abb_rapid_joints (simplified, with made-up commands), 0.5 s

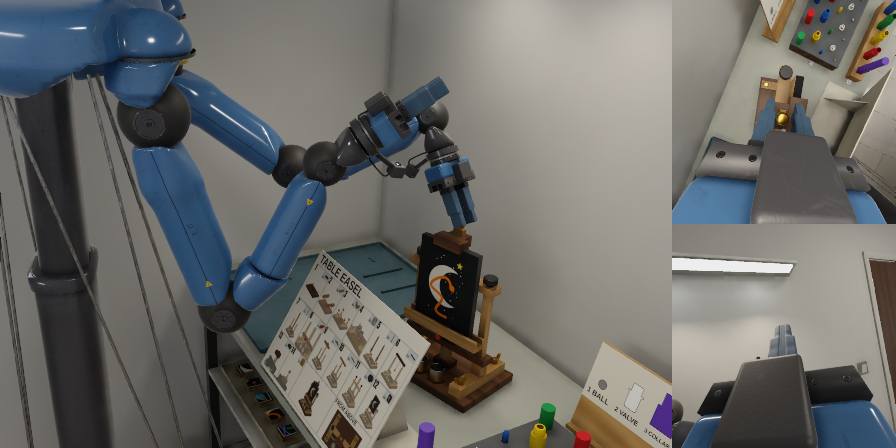R joints 8 10 144 -1 -28 1, 530 -278 700, 80 -12 58, -14 -99 0, 0. L joints -21 49 72 19 -96 -33, 685 -99 383, 25 -44 -86, -87 -49 0, 26. Torso joints 767. Base. Camera 107 -1341 943, 22 89 -40, 97 -22 3
T_ROB_R: MoveAbsJ [7.7,10.2,143.8,-1.0,-28.2,0.7], v10, fine, tool0;
T_ROB_R: g_MoveTo 0.0;
T_ROB_L: MoveAbsJ [-21.5,49.4,71.8,18.7,-96.4,-32.9], v10, fine, tool0;
T_ROB_L: g_MoveTo 26.5;
Set_torso [767.2];
Set_base [0.0,0.0,0.0];

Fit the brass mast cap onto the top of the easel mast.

T_ROB_R: g_MoveTo 0.4;
T_ROB_L: MoveAbsJ [-21.5,50.5,72.7,18.8,-98.3,-32.3], v40, fine, tool0;
Set_base [-0.1,-0.2,0.0];
